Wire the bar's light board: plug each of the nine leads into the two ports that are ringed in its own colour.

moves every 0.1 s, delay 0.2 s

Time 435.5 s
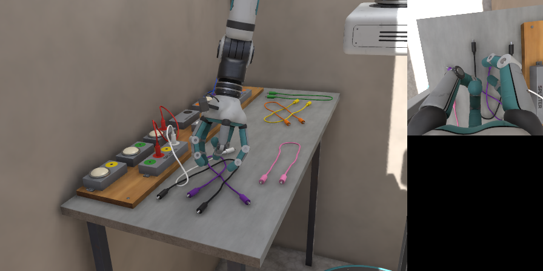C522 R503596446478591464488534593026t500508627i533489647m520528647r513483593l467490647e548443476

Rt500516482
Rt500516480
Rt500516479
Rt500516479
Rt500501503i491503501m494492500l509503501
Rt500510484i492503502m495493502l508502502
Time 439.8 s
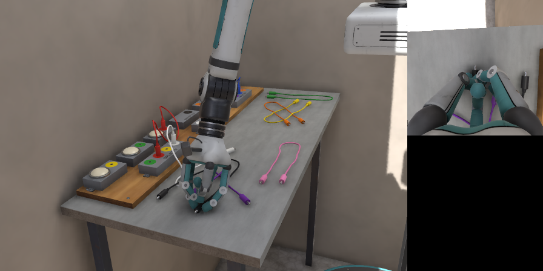C522 R493614430480591463483534592019t500519616i498502631m508510646r514486590l489495646e541461466

Rl509508493
hold
Rt500505492l510507493
hold
hold
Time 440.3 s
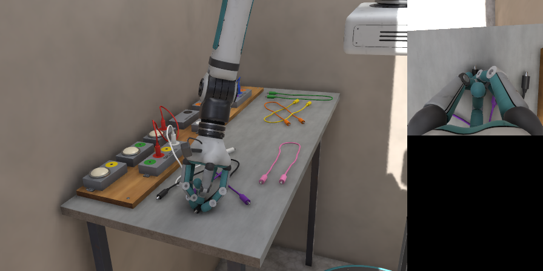C522 R493614430480591463483534593019t500520616i498503631m508509645r514486591l489495645e541462466

hold
R502500501
R503496501
R509491500500499499500
R517485501500497499500
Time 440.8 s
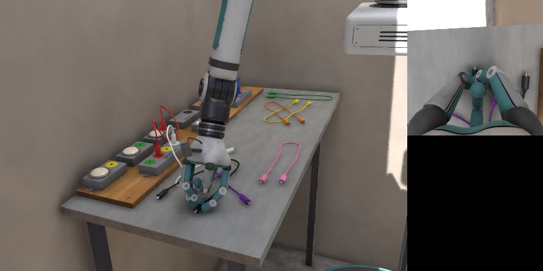C522 R493614430480591463483534593018t500519616i498502631m508509645r515485590l489495645e541462466

R525481507501493499500
R531481514503488500500
R532483520504482500500
R531486524505478500500
R528489527506475501500
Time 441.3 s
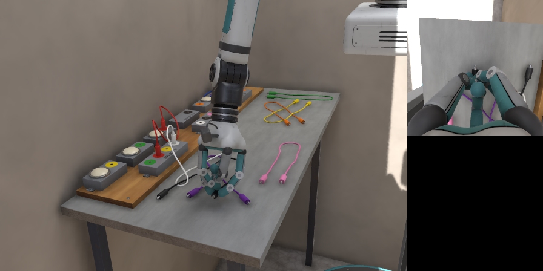C522 R504606434485592464471531590018t500519616i498502631m508509645r515485591l489495645e544453467

R527491528505472501500
R527492530505470501500
R526493532505469501500
R525494532505468501500
R524494532505467501500
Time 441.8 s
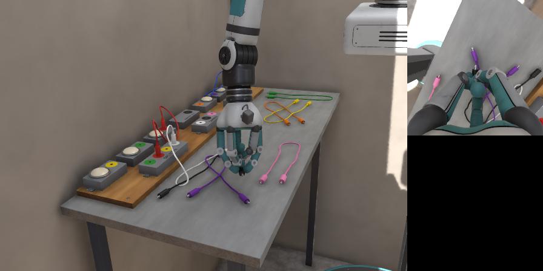C522 R519601449500595469430522568018t500519617i497502631m508509645r515485590l489495645e548444475

R523496533505467501500
R522496533505466500500
R521497533504466499500
R520498532504466499500
R519499532504466498500
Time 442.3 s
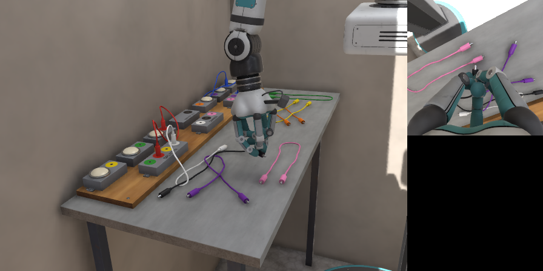C522 R531598466514597482403517516018t500519616i498502631m508509645r515485590l489495645e550440482

R519499532504466498500
R518499533504467497500
R518500533504467496500
R517501534503466495500
R516502534503466495500
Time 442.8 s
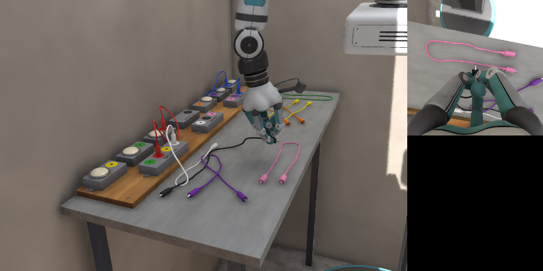C522 R541598484524597500412522459018t500519616i497503631m508509645r515485590l489495645e550438486

R516502535503467494500
R516503536502468494500
R515504537502469493500
R513505538501471493500
R511507538501474493500
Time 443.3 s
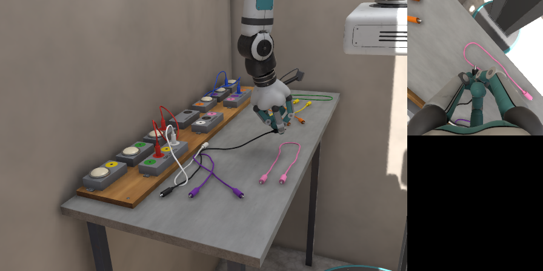C522 R549599503528594519454531417018t500519616i497503631m508509645r515485590l489495645e549440491

R509509538500478493500
R506512538500484495500
R501514537500491497500
R493518532501498499500
R487521526501503501500
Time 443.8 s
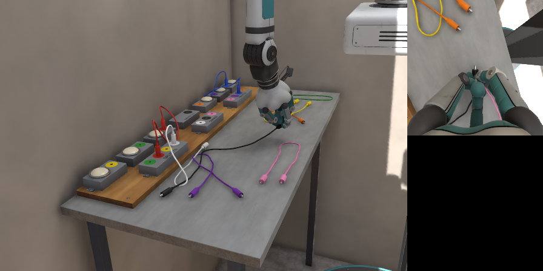C522 R553604523529591530493533406019t500519615i497503631m508509645r515485590l489495645e545445502

R491517515501503502500
R497510505
R501504500
R501502500
hold
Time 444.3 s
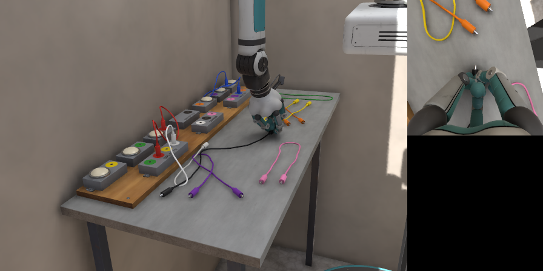C522 R549613532529591530491534406019t500519616i497503631m508509645r515485590l489495645e542454511

R501501501
hold
hold
Rt500506491i490501493m503504500l495498500
Rt500507489i487502486m505507500l492497500
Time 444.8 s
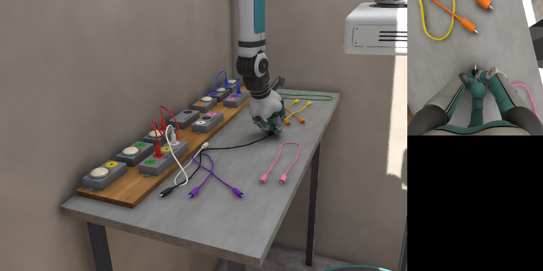C522 R549613532529591530491534407019t500519615i497503631m508509645r515485590l489495645e541455511

Rt500507490l492497500
Ri488502487l495499501
R501499500i488502486m499500501l500501501
Rt500507490m497498501l503502501
Rm497498501l503502501
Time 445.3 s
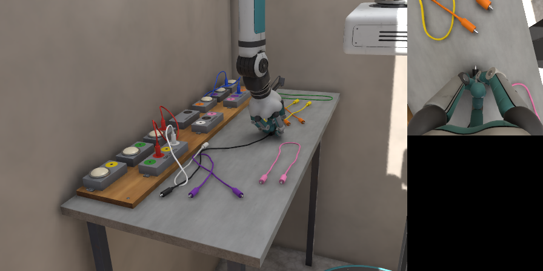C522 R549613532529591530491534407024t500520616i496503631m513515645r515485589l481492645e541455511

hold
Rl502502500
Rl502503500
hold
hold
R501488493501500501500l499501500
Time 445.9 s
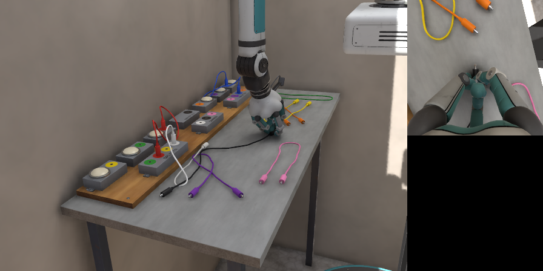C522 R549613532529591530491534407022t500520615i496504630m510513646r515485589l485495647e541455511

R500475483502501503500l497500500
R498466469505506507500l498499500
R498464459507512511500
R497465453508517514500i488501487l500499500
R496466451507520515500
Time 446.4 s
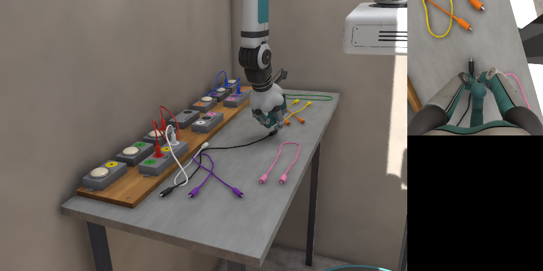C522 R549605525526591533486537408022t500520616i496504630m510513646r515485589l484496646e545446503

R496468451505522517500
R497469451504524518500t500506490
R497470451502525519500
R496471451500525520500
R497472452498525519500t500507491
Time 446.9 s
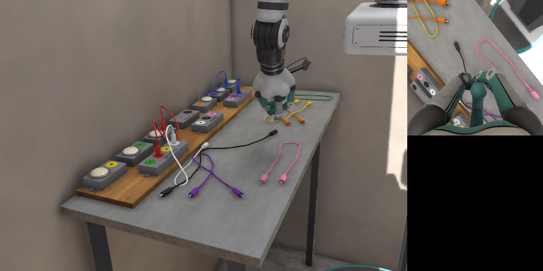C522 R546587499512592538444538426022t500520615i497504631m510513646r515485590l484495646e559430480

R497473452496526518500
R496473453494526518500
R495474454492526517500
R496474454490526516500
R496474453489526515500
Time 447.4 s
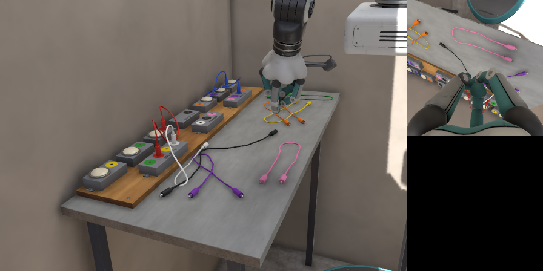C522 R543572473496594533408510461022t500520616i496504630m510513646r515485589l484495646e579418471

R496476456489522512500
R496479461490517509500
R497484470493510507500
R498488479495503504500
R499493489
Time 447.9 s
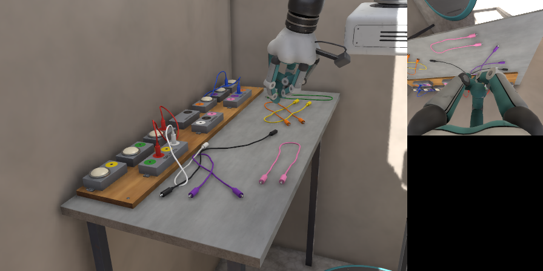C522 R540560449483596521402482502022t500520615i496504631m510513646r515485590l484495646e592413471

hold
hold
hold
hold
hold
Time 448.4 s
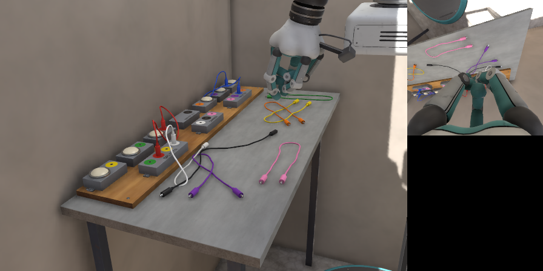C522 R539556443480597517402479506022t500520616i496504630m510513646r515485589l484495646e595412471

R500500501
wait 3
Ri488501487
hold
hold
R493507512501501500500
R485515524502502500500
R476523535503501500500
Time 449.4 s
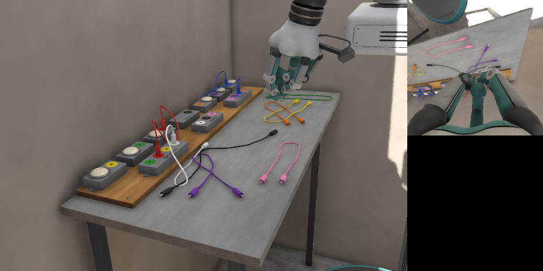C522 R539557443480597517402479506022t500520615i496504630m510513646r515485589l484495646e594412471

R471527541503499500500
R470529545502498500500i488501487
R470530545501498500500
R470530545i488501487
R470530545499499500500
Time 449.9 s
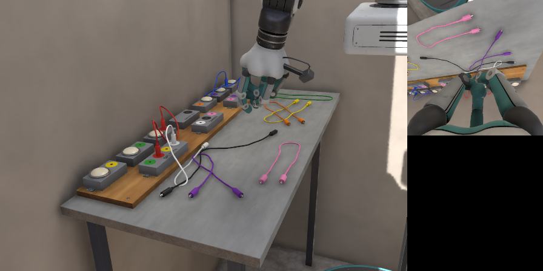C522 R525571463481596521402480505022t500520614i496504631m510513646r515485589l484495646e579418471

R469529545498498501500
R469528545498498501500
R473526541498499502500
R476522535498501502500
R482517526
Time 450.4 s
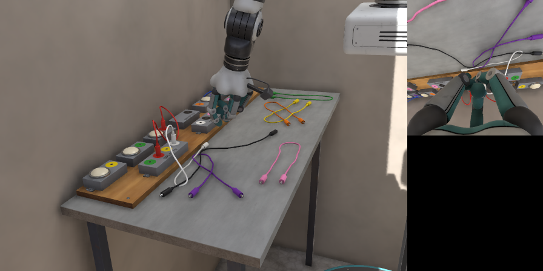C522 R509587486481597518402480503022t500520615i496504630m510513646r515485589l484495646e559430481

R487511519499502501500
R494505510
hold
hold
hold
